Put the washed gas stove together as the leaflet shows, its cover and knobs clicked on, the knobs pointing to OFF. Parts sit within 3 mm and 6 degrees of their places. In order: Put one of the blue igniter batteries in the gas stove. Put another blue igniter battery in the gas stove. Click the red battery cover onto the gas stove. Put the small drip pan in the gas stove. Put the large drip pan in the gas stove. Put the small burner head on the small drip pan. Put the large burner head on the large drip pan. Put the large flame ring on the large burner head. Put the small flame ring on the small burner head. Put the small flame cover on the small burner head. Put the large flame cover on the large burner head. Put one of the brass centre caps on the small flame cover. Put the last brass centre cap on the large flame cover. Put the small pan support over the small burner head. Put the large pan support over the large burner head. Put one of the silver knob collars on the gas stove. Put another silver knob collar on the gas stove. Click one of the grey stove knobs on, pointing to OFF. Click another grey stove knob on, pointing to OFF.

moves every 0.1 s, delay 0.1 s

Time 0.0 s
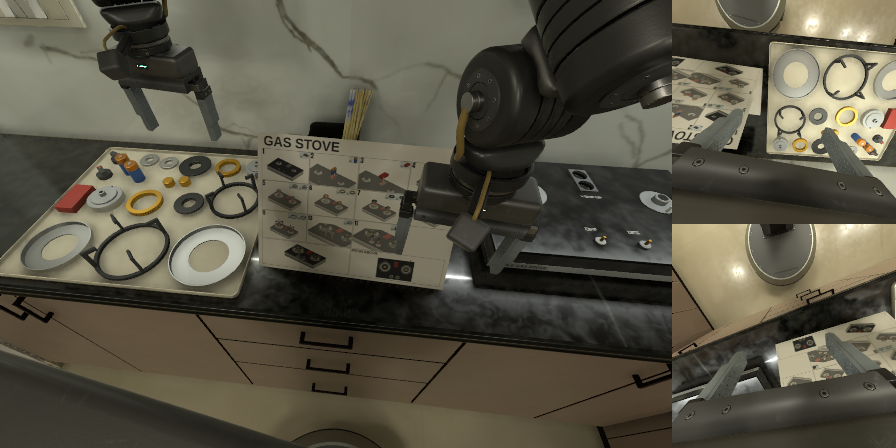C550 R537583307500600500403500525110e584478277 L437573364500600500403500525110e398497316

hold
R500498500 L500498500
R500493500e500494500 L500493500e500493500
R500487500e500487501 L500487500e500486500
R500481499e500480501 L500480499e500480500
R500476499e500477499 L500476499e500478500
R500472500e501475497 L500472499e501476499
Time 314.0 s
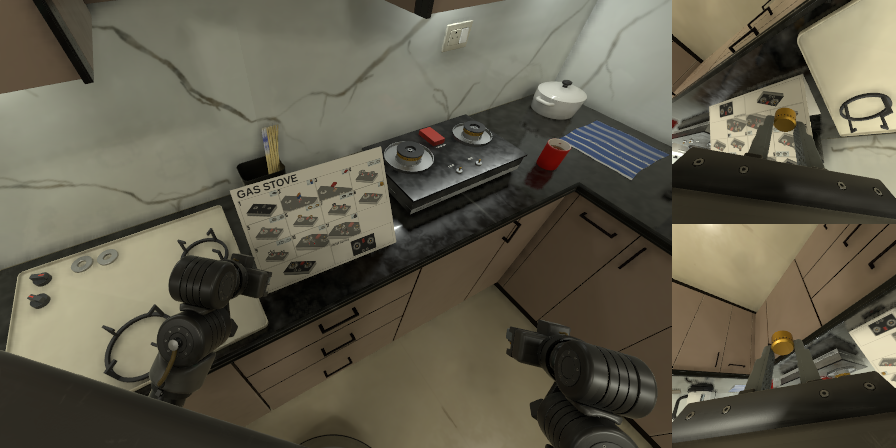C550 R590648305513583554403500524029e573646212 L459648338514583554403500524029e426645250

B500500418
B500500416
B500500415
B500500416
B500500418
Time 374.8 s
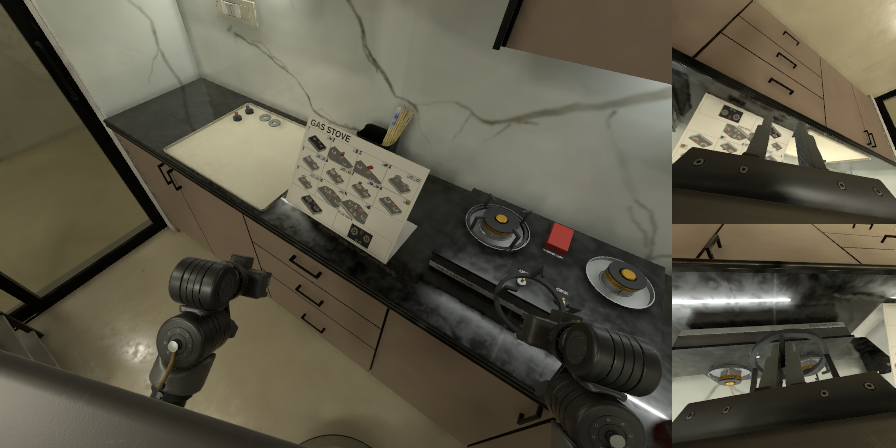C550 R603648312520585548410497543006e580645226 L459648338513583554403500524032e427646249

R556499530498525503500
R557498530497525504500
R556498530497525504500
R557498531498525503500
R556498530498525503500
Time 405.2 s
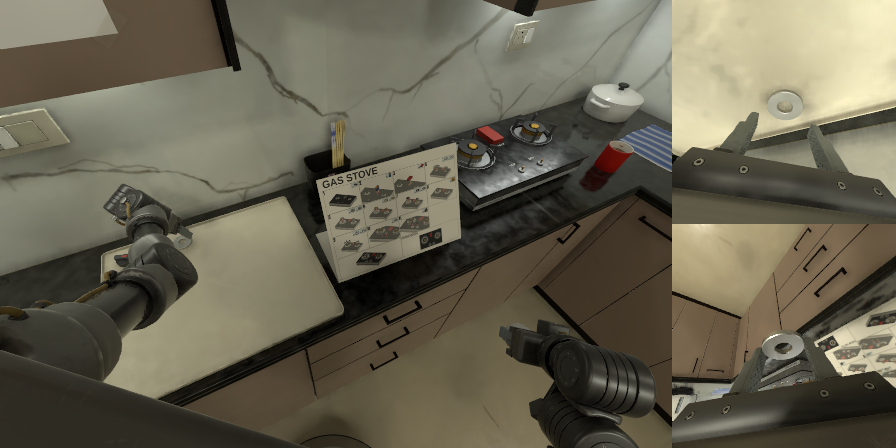C550 R590648305514583554403500525054e575646212 L381682396508594533402500522069e424617318

hold
hold
L501500500
hold
hold
hold
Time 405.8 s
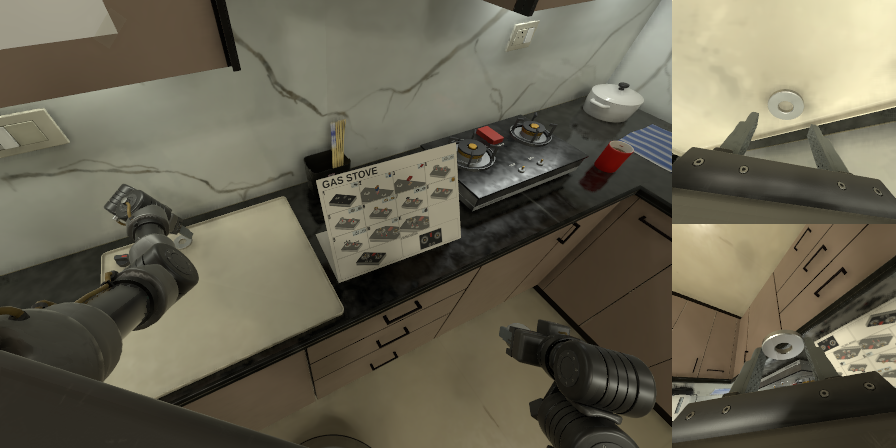C550 R590648305514583554403500525054e575646212 L382682396507594533402500522069e424617318

L500509499
L500517499
L501518499
L500513500
L500509500
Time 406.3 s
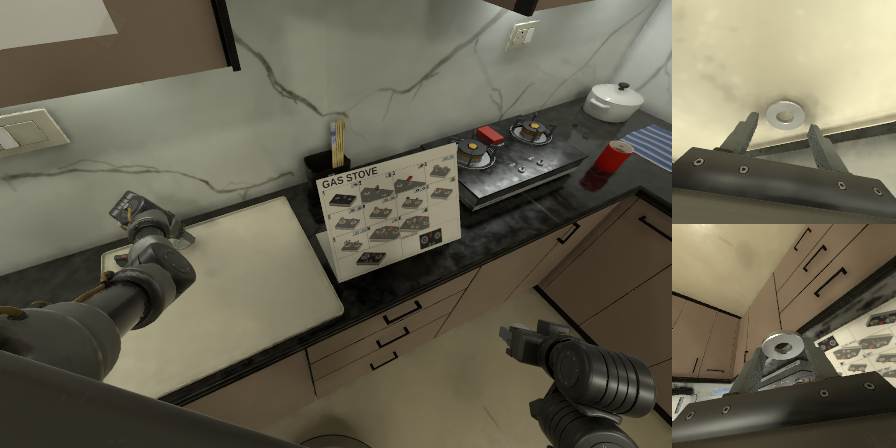C550 R590648305514583554403500525054e575646212 L382688395508594533402500522069e423616318

L500506500
L500504500
L500502500500500500480
hold
hold
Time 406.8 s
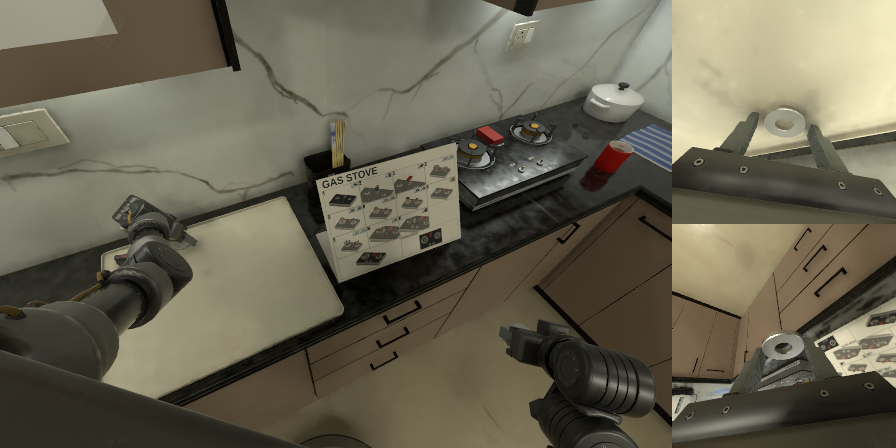C550 R590648305514583554403500525054e575646212 L382691395508594533402500522055e422616318

hold
hold
hold
L500489500
L502477498
L512470490502500499500
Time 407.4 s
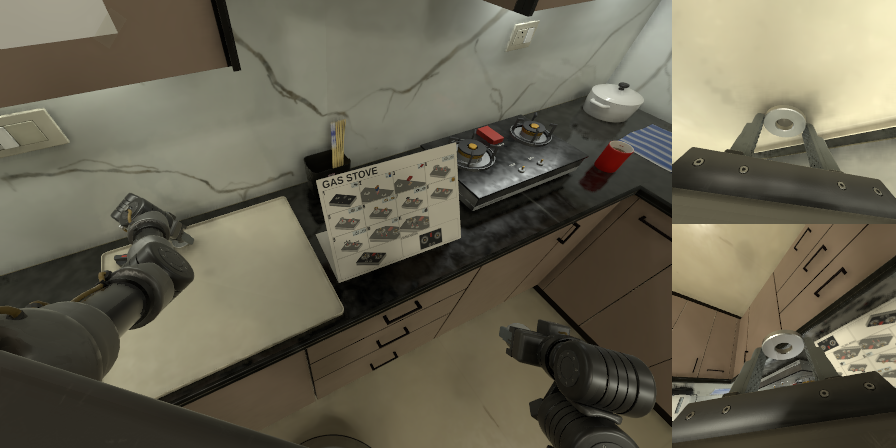C550 R590648305514583554403500525054e576646212 L382688395507594533402500522054e422616318

L526470481503500499500
L539473472504501499500
L547476466504501499500
L549480463504501498500
L549480463504501498500
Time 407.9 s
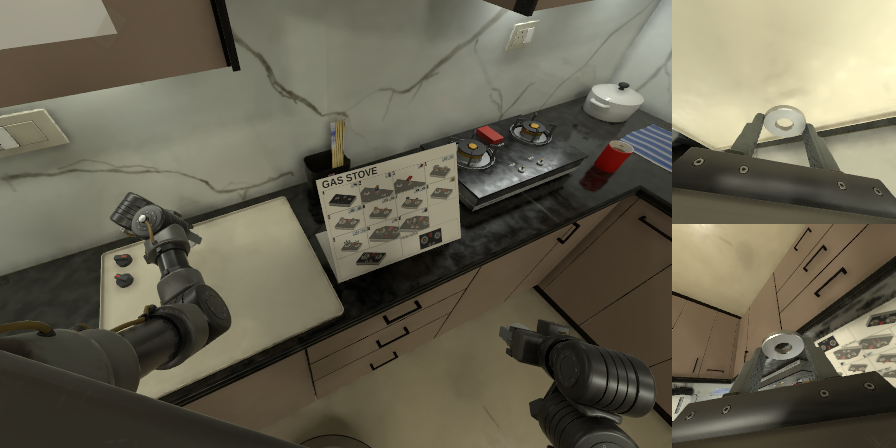C550 R590648305514583554403500525054e575646212 L400673381509591540403500523054e442632301

L549480463504501498500
L549480463504501498500e513520452
L549480463504501498500e505518451
L549480464504501498500e499516450
L549480464503500499500e494513449
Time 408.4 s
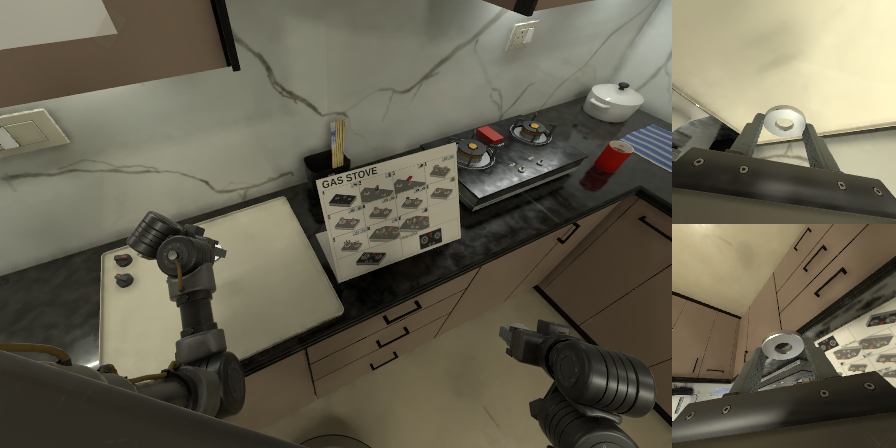C550 R590648305514583554403500525054e575646212 L423663364511588546403500524054e448641280

L548480464503500499500e487510450
L548480464504501498500e480507453
L546480465504501498500e473504460
L542482469504501498500e468502468
L536484473503500499500e469499478
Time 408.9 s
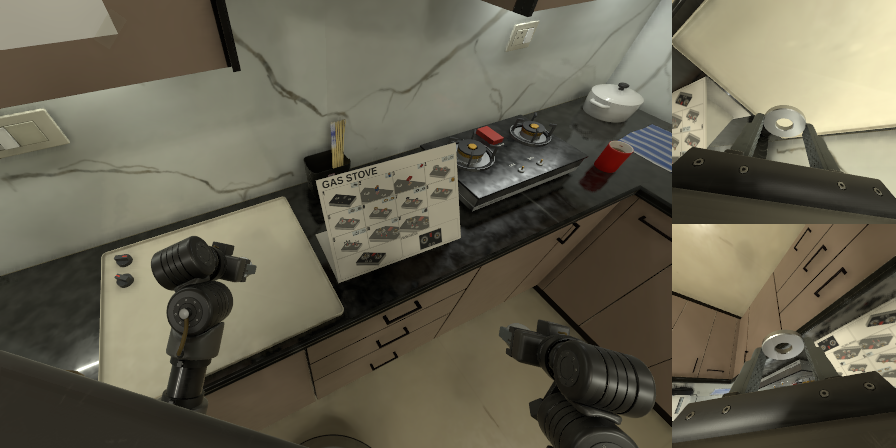C550 R590648305514583554403500525054e575646212 L447653347512585551403500524054e438646256

L529487479502500499500e475498487
L522491484502501499500e483498492
L514496491
L506498496
hold
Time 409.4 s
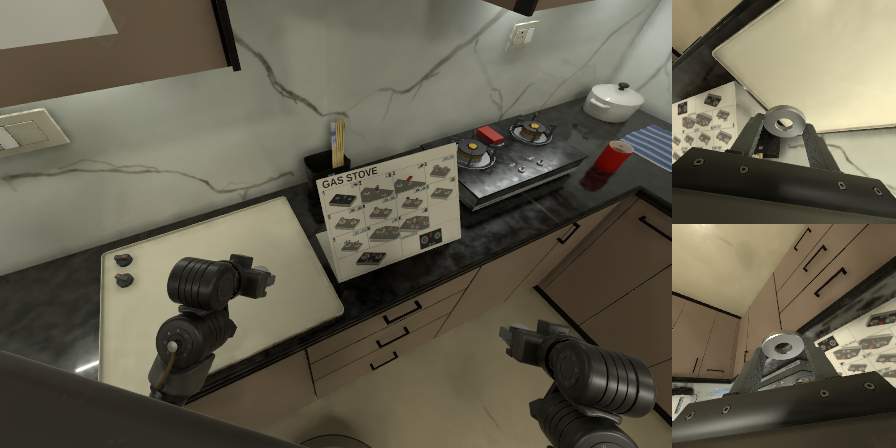C550 R590648305514583554403500525054e575646212 L459648338514583555403500524054e426645249

hold
B500500499
B500500494
B500500485
B500500473
R501500499 L501500500 B500500462
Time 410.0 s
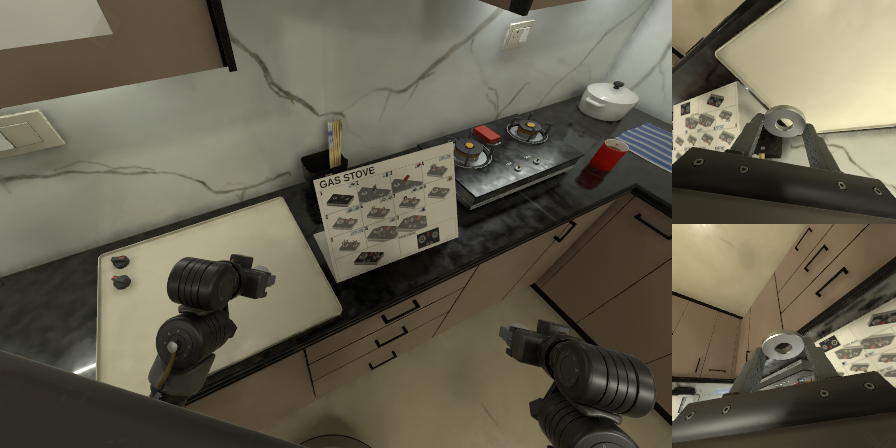C550 R590647305514583554403500525054e576646211 L459648338514583554403500525054e427645250

L502500500 B500500452
B500500443
B500500436
R501500499 B500500429
B500500424
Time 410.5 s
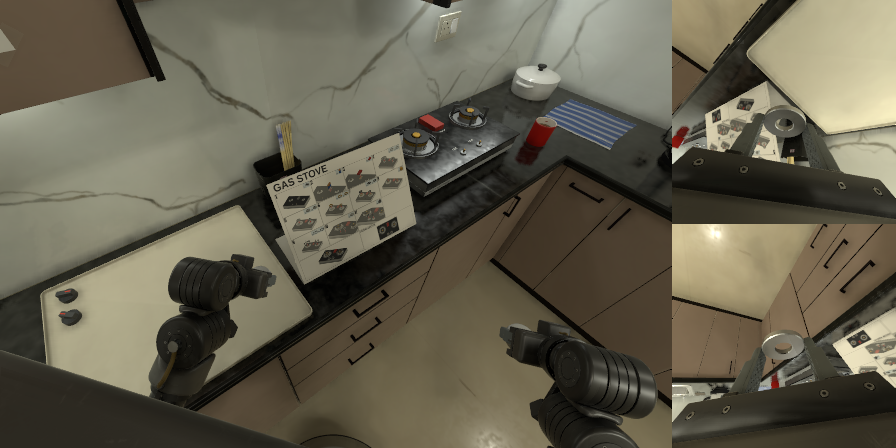C550 R590648305514583554403500525054e575646212 L459648338514583554403500525054e426645249

L501500500 B500500420
B500500418
B500500418
B500500418
B500500421
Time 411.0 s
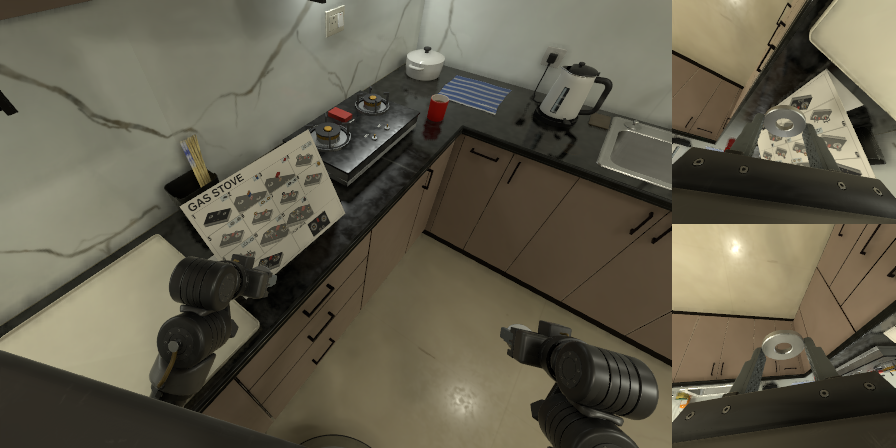C550 R591648305514583554403500524054e575646209 L459648338514583554403500525054e427645251

B500500425
B500500430
B500500438
L499499500 B500500446
B500500455
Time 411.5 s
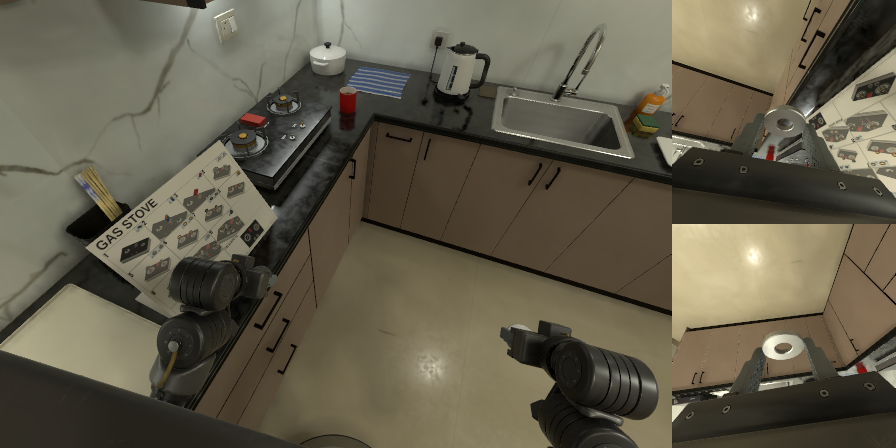C550 R590648305514583554403500524054e575646210 L459648338514583554403500525054e427645251

R499499501 L499500500 B500500465
B500500476
L499500500 B500500487
R499500500 L498500499
hold
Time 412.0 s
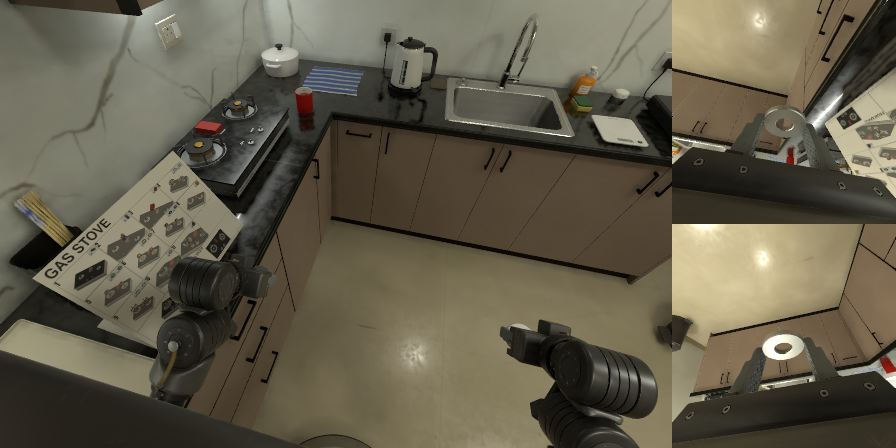C550 R590647305514583554403500524054e575646212 L459648338514583554403500525054e426645249

R499500500
hold
hold
hold
B501500500
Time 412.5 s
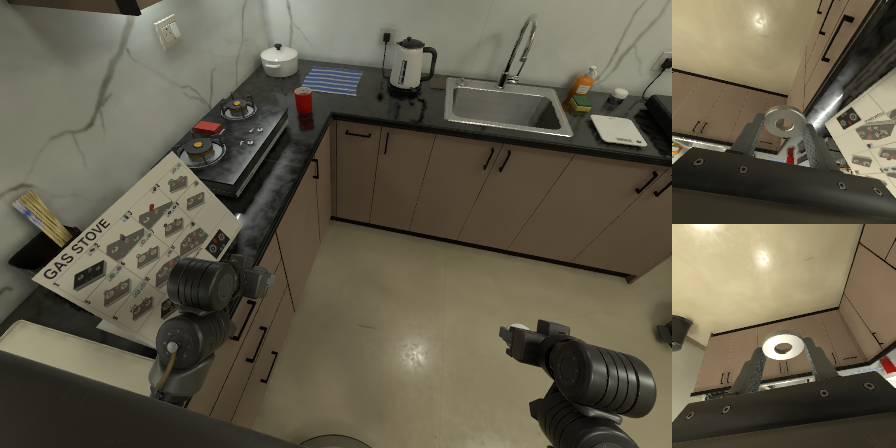C550 R590648305514583554403500524054e575646212 L459648338514583554403500525054e426645249

B504500500
B509500499
B515500499
B520500499
B525500499
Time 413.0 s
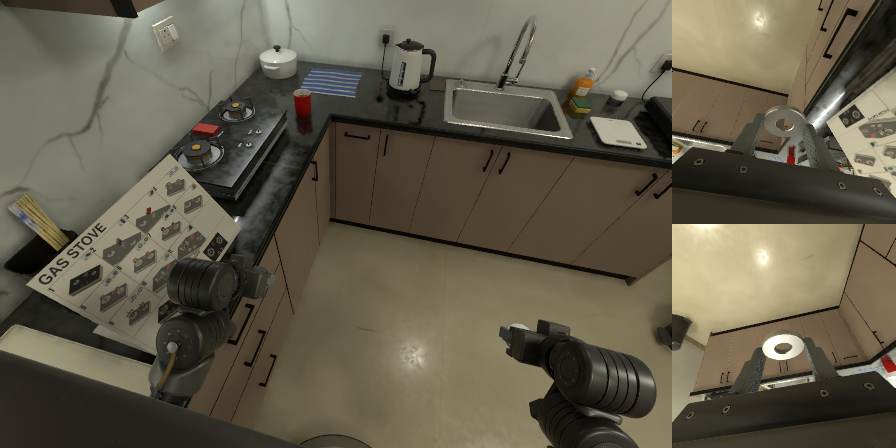C550 R590647306514583554403500525054e575646212 L459648338514583555403500525054e426645249

B530500499
B535500499
B539500499
B544500499
B548500499
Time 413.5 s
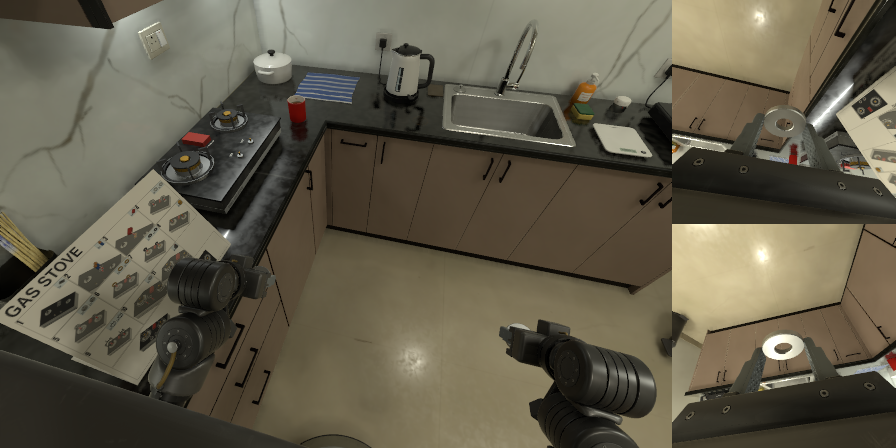C550 R590647306514583554403500525054e575646212 L459648338514583555403500525054e426645249

B552500498
B555500498
B559500498
B563500498
B565500497
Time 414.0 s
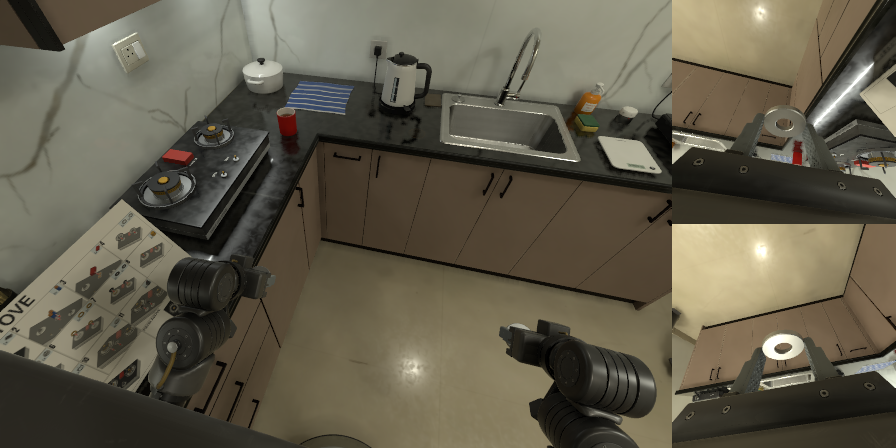C550 R590647306514583554403500525054e575646209 L459648338514583555403500525054e426645246

B568500497
B570500498
B573500498
B575500498
B575500497
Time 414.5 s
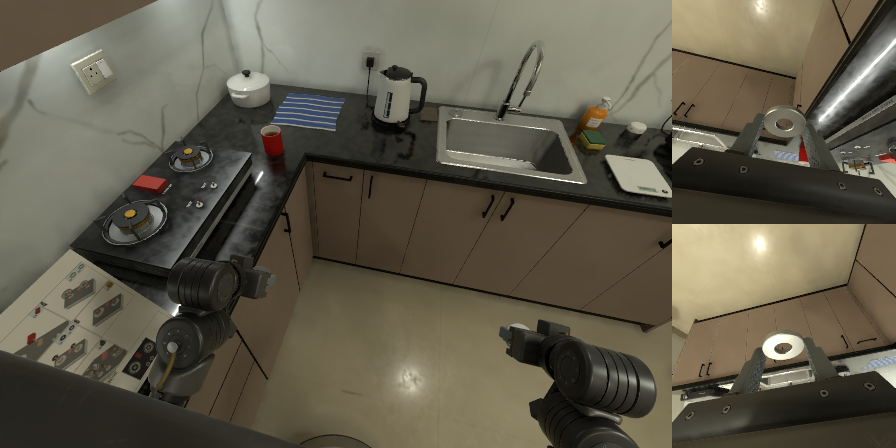C550 R590647305514583554403500525054e575646212 L459648338514583555403500525054e426645249

B577500497
B578500497
B578500497
B578500497
B577500497
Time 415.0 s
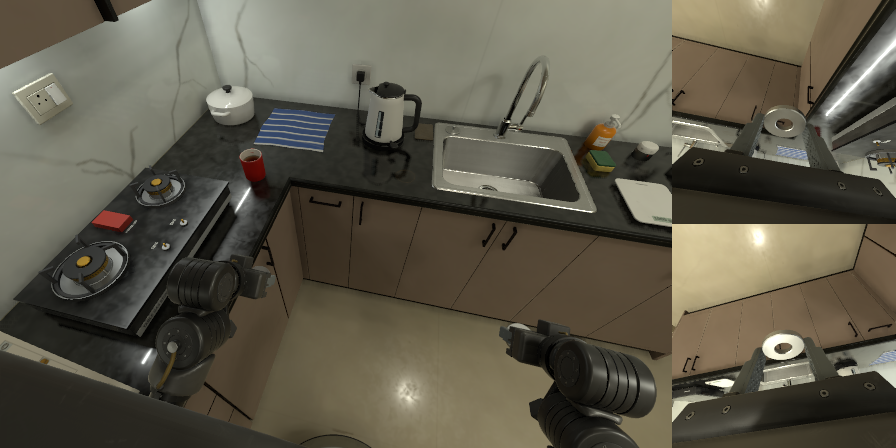C550 R590648305514583554403500525054e575646212 L459648338514583554403500525054e426645249

B577500498
B575500498
B575499497
B573499497
B570500499
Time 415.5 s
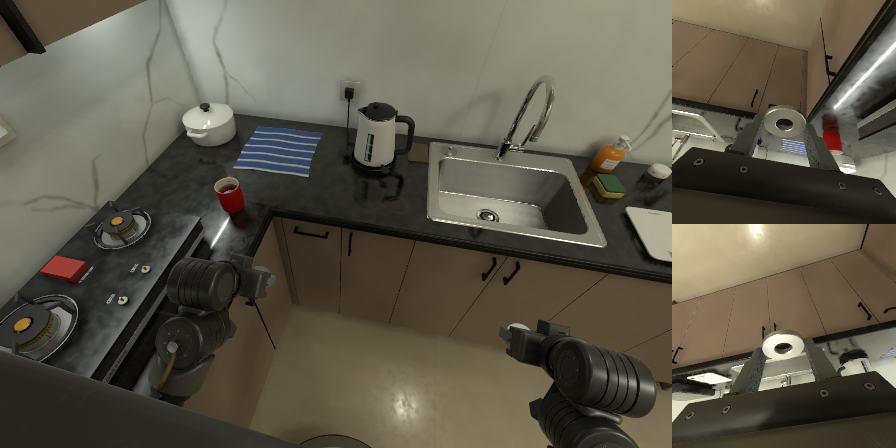C550 R590647305514583554403500525054e575646209 L459648338514583554403500525054e425645245

B568500501
B566500498
B563500497
B559500498
B556500498
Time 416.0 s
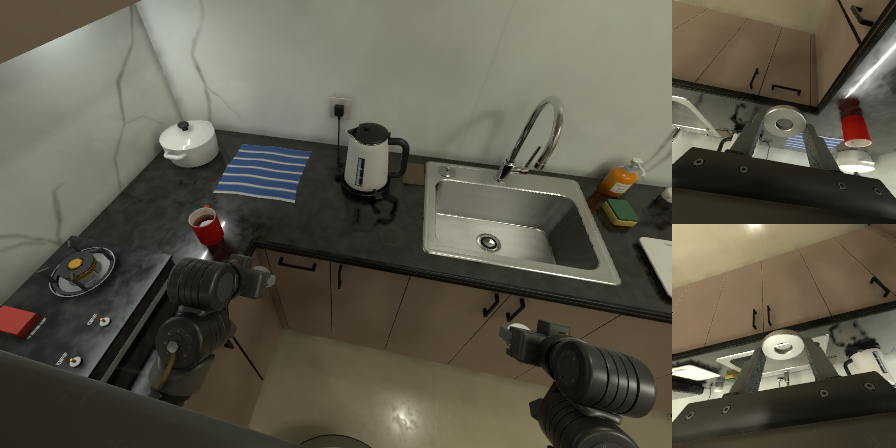C550 R590648305514583554403500525054e575646212 L459648338514583554403500525054e426645248

B553500498
B548500499
B545500499
B540500499
B536500499
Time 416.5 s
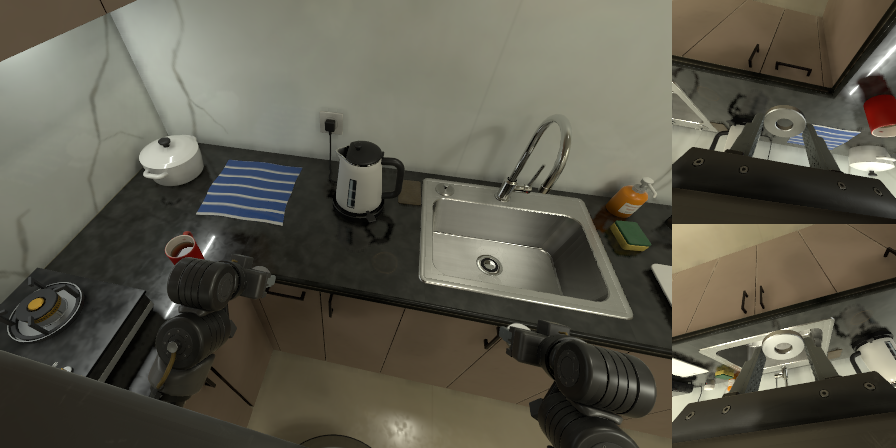C550 R590648305514583554403500525054e575646212 L459648338514583554403500525054e426645249

B530500499
B525500499
B521500499
B516500499
B511500500
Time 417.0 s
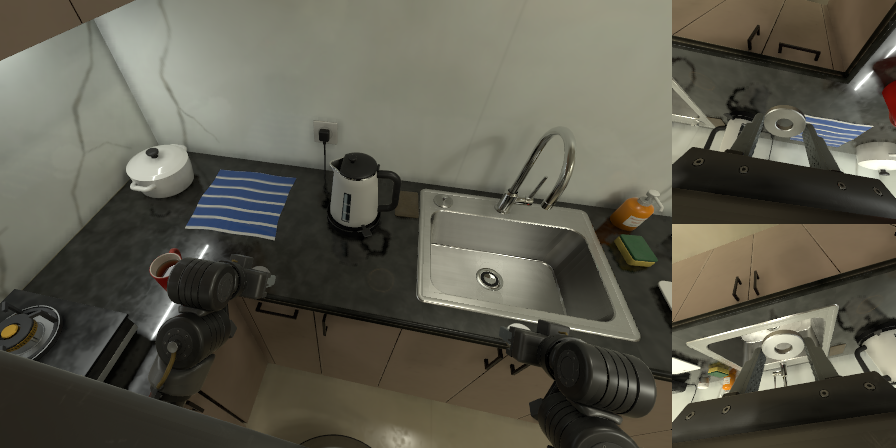C550 R590648305514583554403500525054e575646212 L459648338514583554403500525054e426645249

hold
B502500502
B500500507
B500500515
B500500524
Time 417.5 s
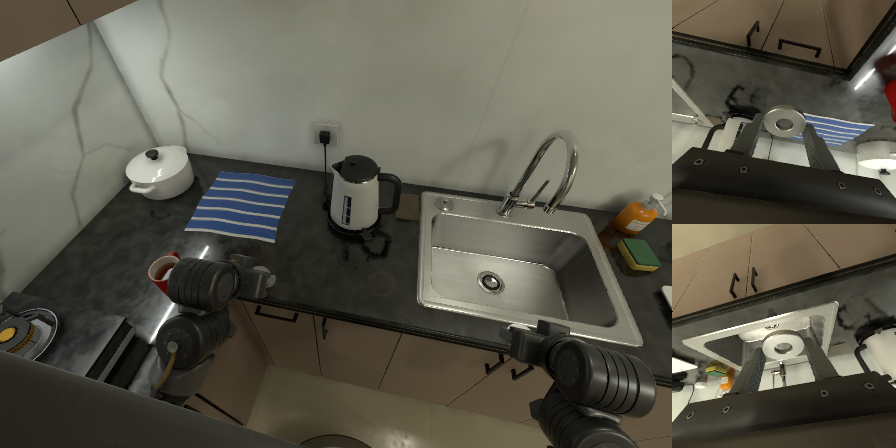C550 R590647305514583554403500524054e575646212 L459648338514583555403500525054e426645249

B500500531
R499500501 L499500500 B500500538
B500500545
B500500552
L499500500 B500500558
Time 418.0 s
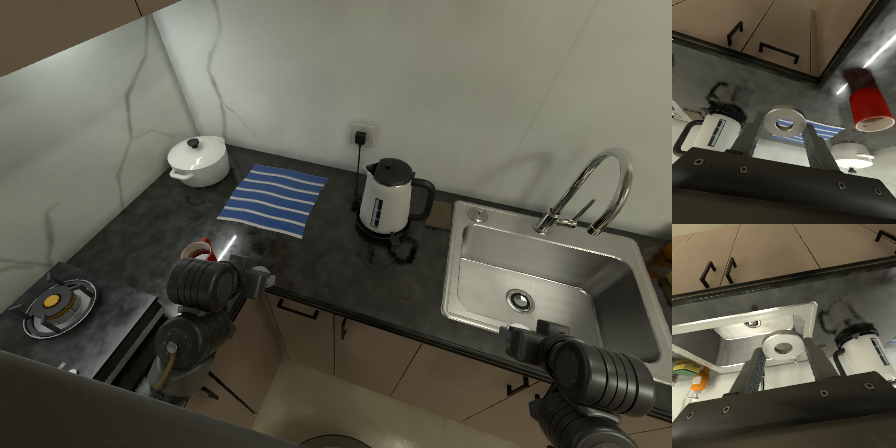C550 R590648305514583554403500524054e575646211 L459648338514583554403500525054e427645250

R499500501 L499500500 B500500562
B500500568
B500500573
B500500576
B500500579
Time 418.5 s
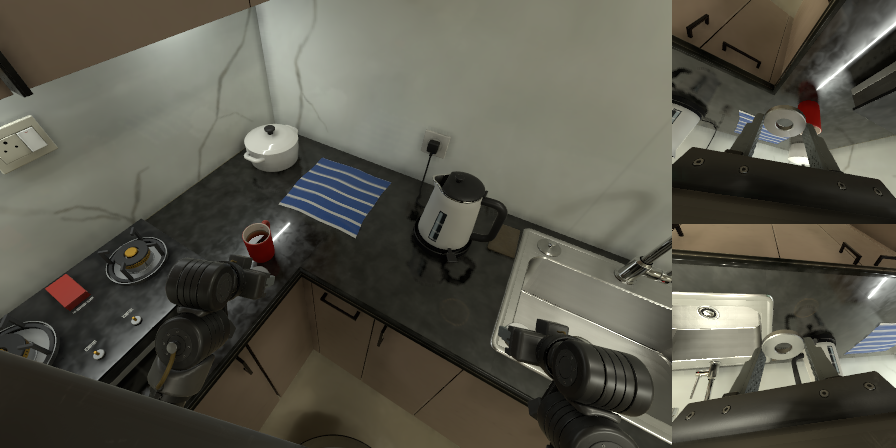C550 R590648306514583554403500525054e575646212 L458648338514583554403500525054e426645248

B499500582
B499500586
L499500500 B500500587
L499500499500499500500 B501500588
B500500587
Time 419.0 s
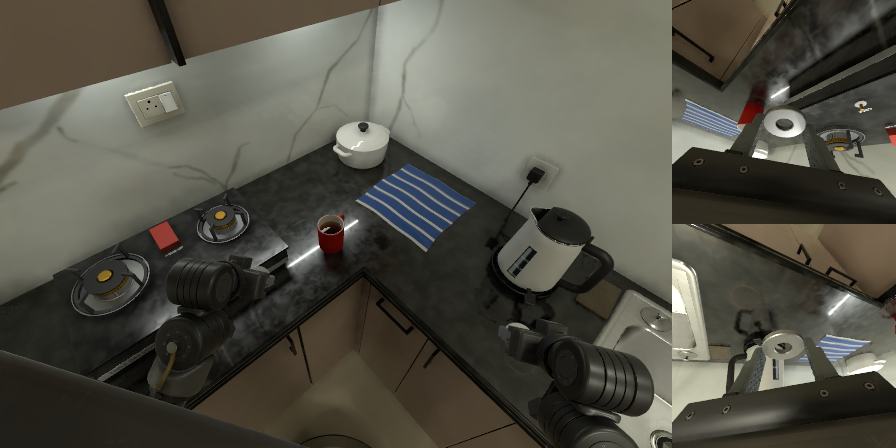C550 R590648306514583554403500525054e576646212 L458648338514583554403500524054e426645249

B500500587
B500500585
B500500583
B500500581
B500500578
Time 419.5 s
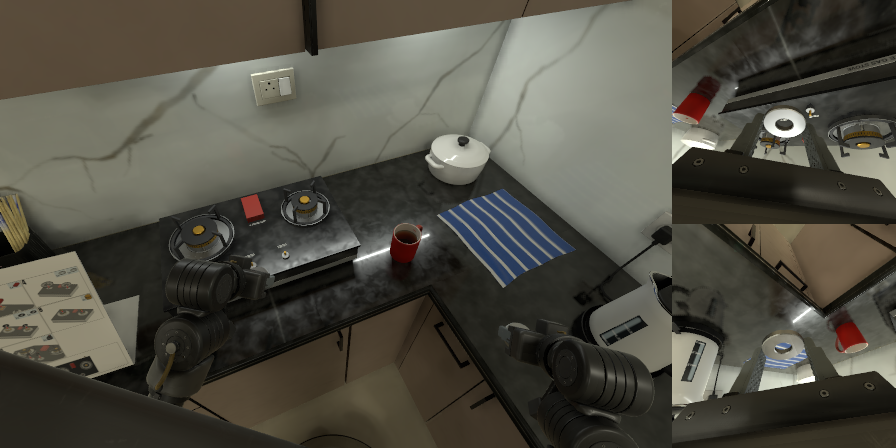C550 R590648306514583554403500525054e575646210 L458648338513583555403500524054e427645251

B500500573
B500500569
B500500564
B500500558
L501499500 B500500553
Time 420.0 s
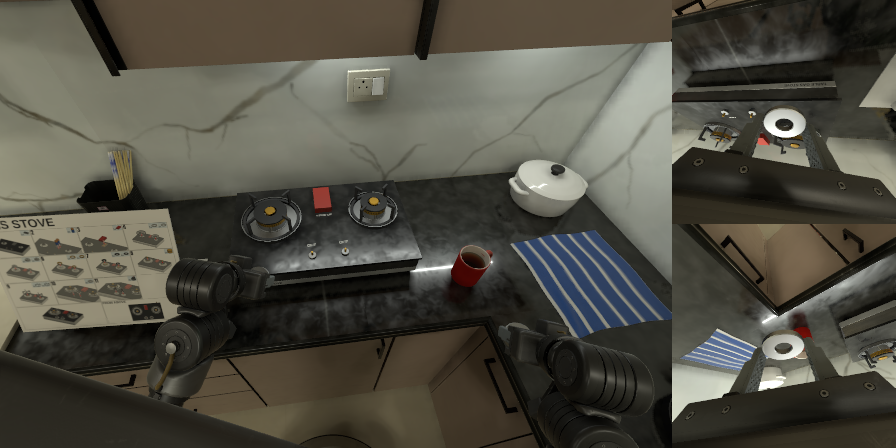C550 R590648306514583554403500525054e576646212 L458648338513583555403500524054e426645248

B500500546
L501500501 B500500539
R501500499 B500500532
B500500525
L500499500500501500500 B500500518
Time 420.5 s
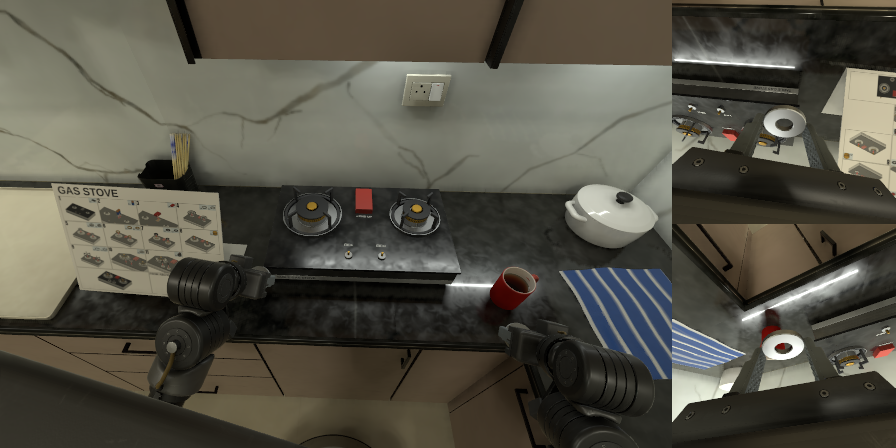C550 R590648305514583554403500524054e575646212 L459648338513583555403500524054e426645249

R501499499 L501500500 B500500510
L501500500
hold
hold
L512502506499498500500
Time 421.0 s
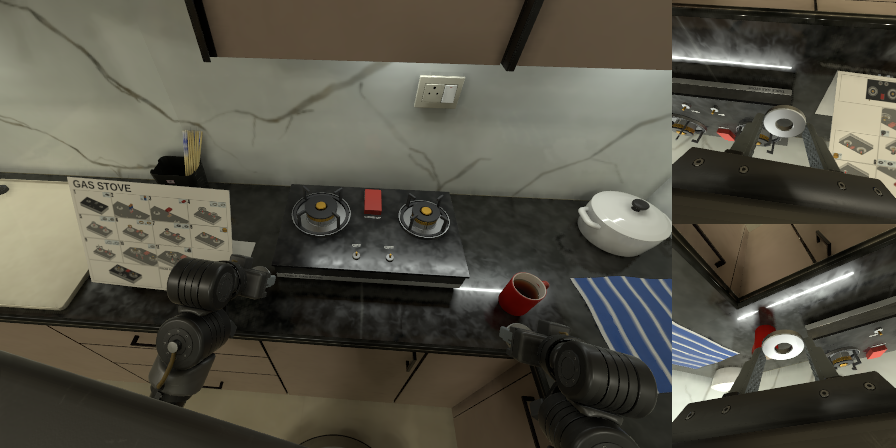C550 R590647305514583554403500525054e575646212 L459648338514583554403500525054e426645249

L525504514497495500500
L537505522495493500500
L545506526494492500500
L550507527493491500500
L552507527493490500500
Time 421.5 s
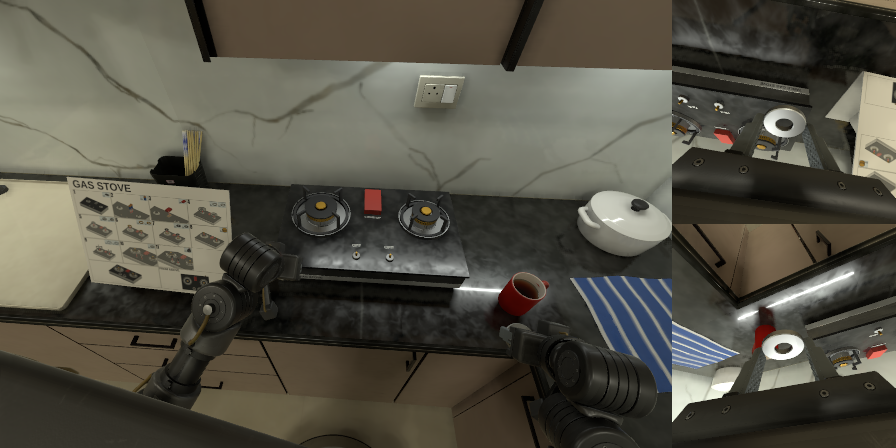C550 R590647305514583554403500525054e575646212 L475650347507586550401500514054e428644266

L553507527494490500500
L551507527494490500500
L550507527494491500500
L548506526494491499500
L543505522495492499500
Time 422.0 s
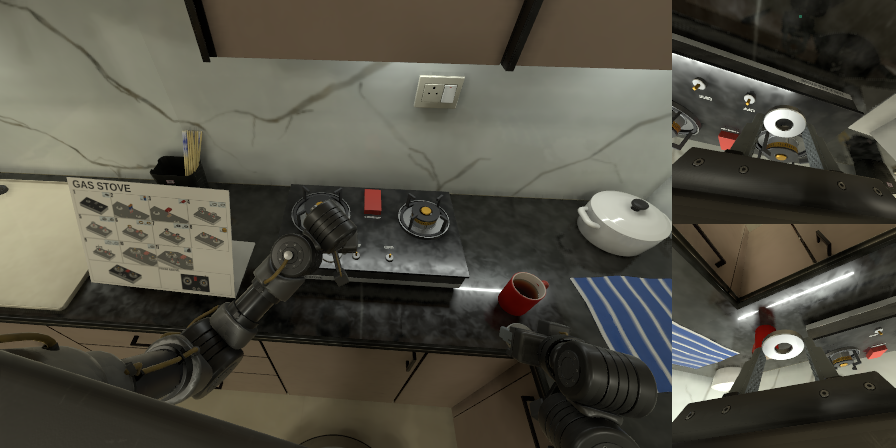C550 R590647305514583554403500525054e575646212 L503655363498592539400500494054e449635295

L536504518496494500500
L525506513497496500500
L516508508498497499500
L508507504499498499500
hold
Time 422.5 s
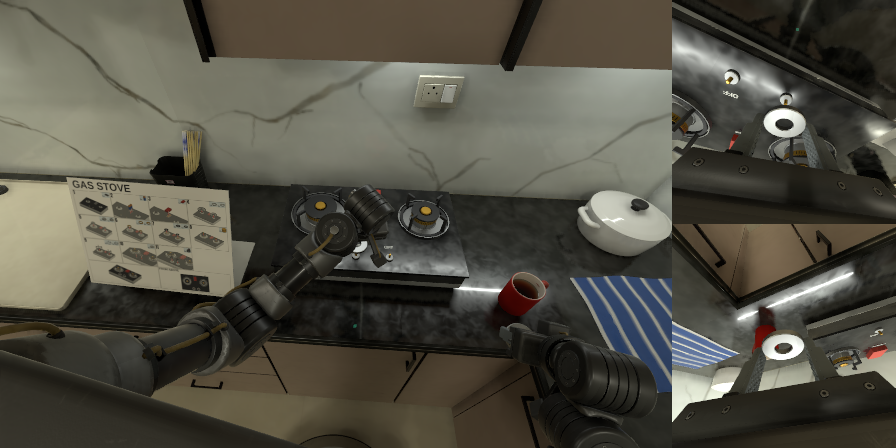C550 R590647305514583554403500525054e575646212 L515658369495594534401500486054e460628302

hold
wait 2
L499506500
L499512501
L498515500
L499514500
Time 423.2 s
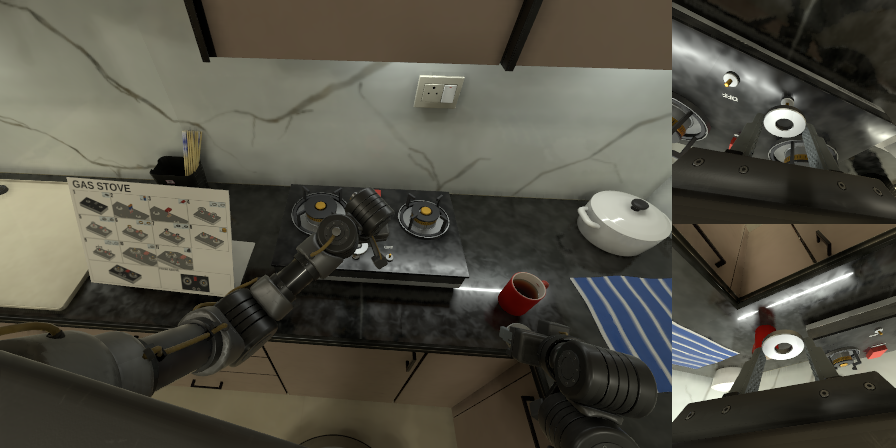C550 R590647305514583554403500525054e575646212 L515661369495594534401500486054e460629302

L499514500
L500512500
L499511500
L500508500
L500507500
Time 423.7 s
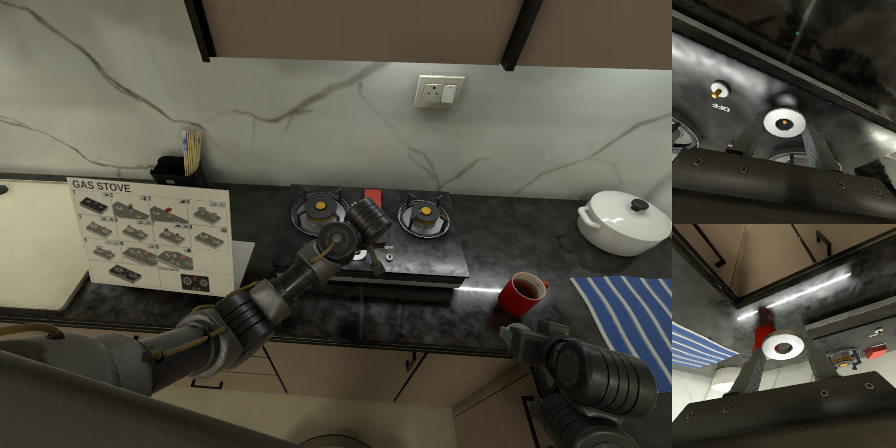C550 R590647305514583554403500525054e575646212 L514668369495594534401500486054e459630301

L500505500
L500504500
L500504500
L500504500
L499504500
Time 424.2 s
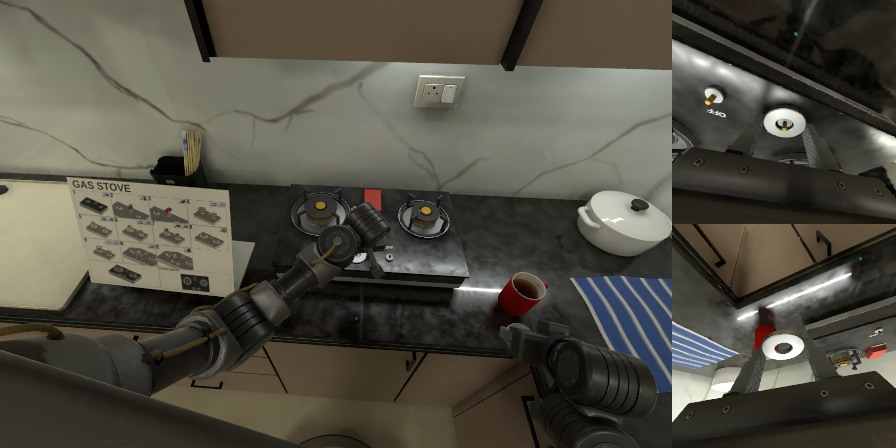C550 R590647305514583554403500525054e575646212 L515671369495594534401500486054e458630301

hold
hold
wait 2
L500501500500500500513
hold
hold
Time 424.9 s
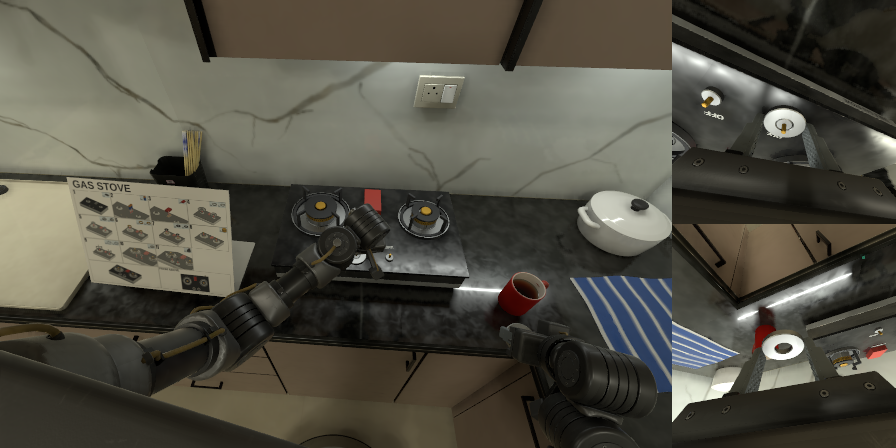C550 R590647305514583554403500525054e575646212 L514671369495594534401500486054e458630301

hold
R494501507 L499495500
R485502517499502500500 L499485500
R476504529498503501500 L496475498501501500500
R469505538497504502500 L489467494502504500500
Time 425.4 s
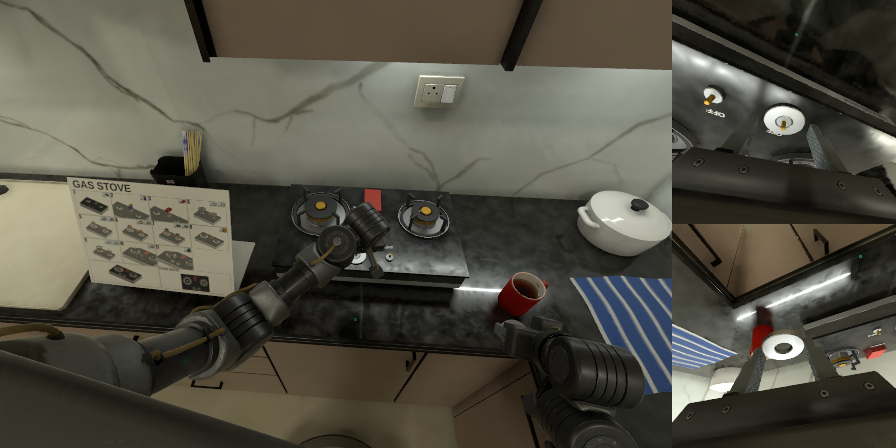C550 R588648308515583554403500526054e578646215 L514669369495594534401500486067e458630301

R463506545497504502500 L476471487504506500500
R460505547497504501500 L461480479505508500500
R458505547497504502500 L451488473505509500500
R457505547497504502500 L447490471506509500500
R458506547497504502500 L448490471506509500500
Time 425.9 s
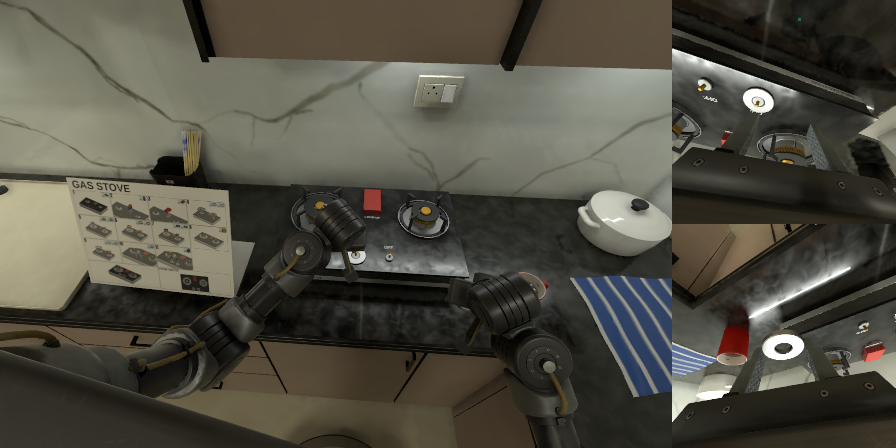C550 R570651330517586548406500533054e584642241 L500656361500591541400501498067e445637292

R460506547497505502500 L450490472506510500500
R460506547497505502500 L451490472506510500500
R461505546498504502500 L452491473506509500500
R464504542498504502500 L455492475505508500500
R468503536498503502500 L461493478504507500500
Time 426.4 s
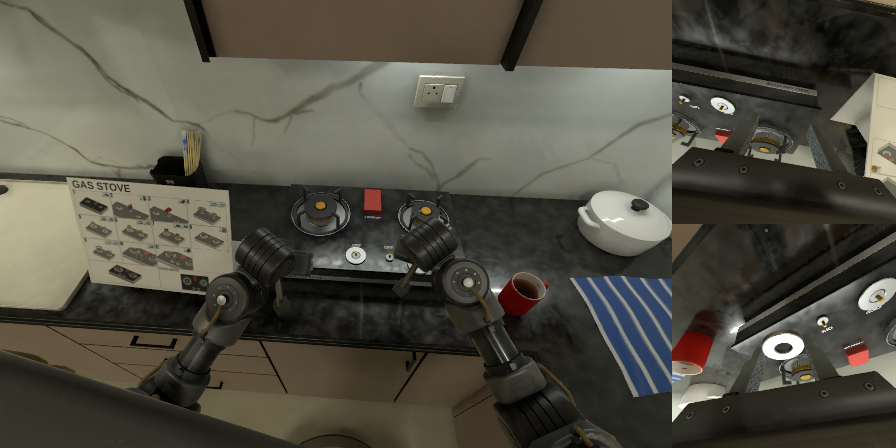C550 R548655356519589541409500542054e573630273 L472651345509586550401501516067e428645262

R475505528498502501500 L468493482504505501500
R483508520499502501500 L475495486504504501500
R491508512 L483497491
R496504505
hold
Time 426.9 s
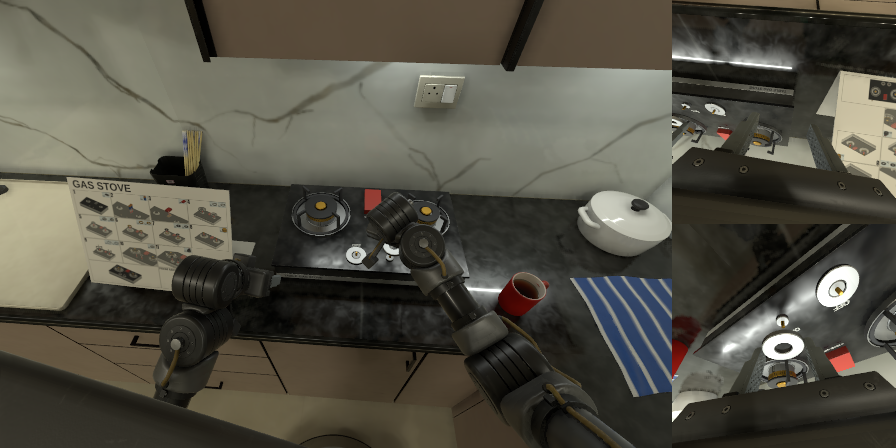C550 R538658368519591538411500546054e566623281 L459648338514583554403500524067e429646248

hold
L500500500
hold
R500500499 L500500499500501500500
hold
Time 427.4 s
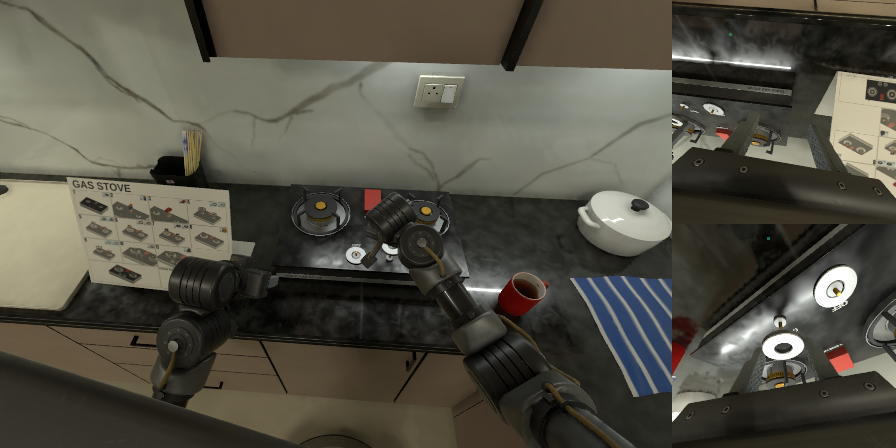C550 R538658368519591538411500545054e566623281 L459648338513583554403500524067e429646248

R501500499 L500500500
hold
hold
hold
R499508500
R499515500
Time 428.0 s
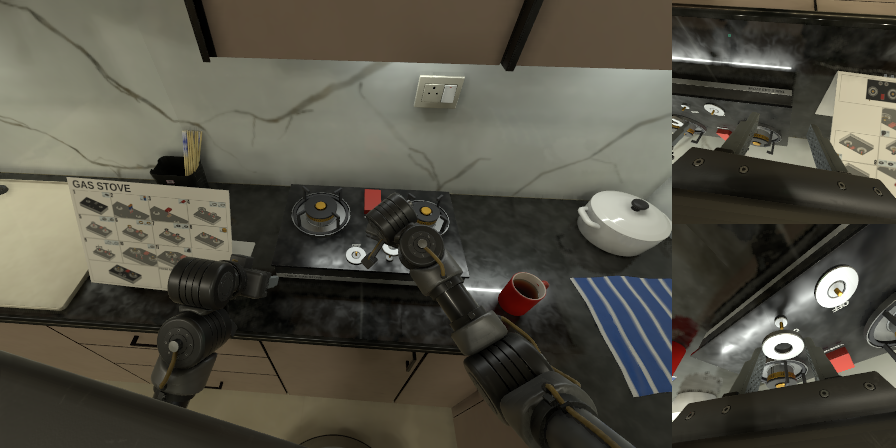C550 R538658367519591538411500545054e566624281 L459648338514583554403500524067e429646248

R500519500
R500517501
R500515501
R500512500
R500508500
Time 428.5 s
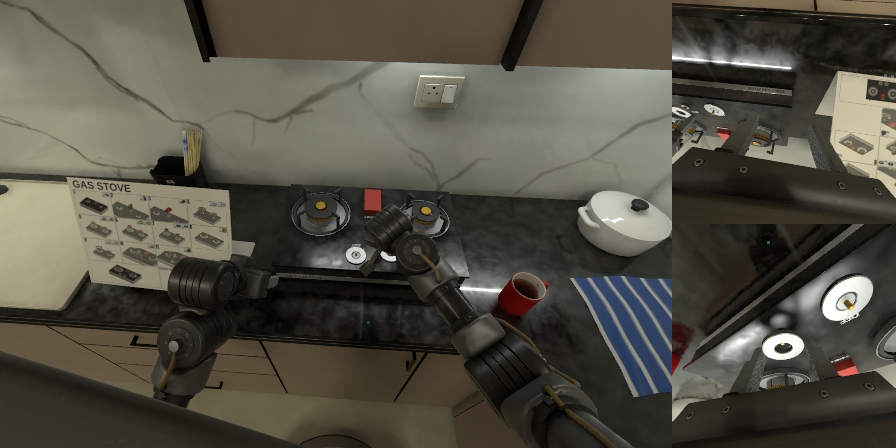C550 R538667368519591538411500545054e567624280 L459648338514583554403500524067e429646248

R500506500
R500504500
R500504499
R500504500
R500504500
